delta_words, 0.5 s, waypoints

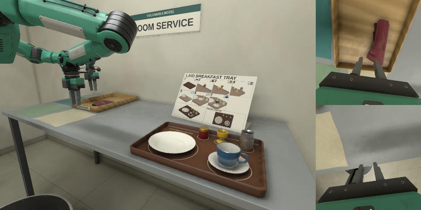R -404 194 787, 1 100 -1, 86 -1 -51, 30. L -484 197 1227, 7 100 -5, 86 -9 -50, 34. Base. Camera 335, 0 25 97, 100 0 0

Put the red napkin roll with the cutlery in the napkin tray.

R right 0 tipaway 0 L right 26 down 70 near 21 tipaway 2 tipleft 4 open 32 B500500500
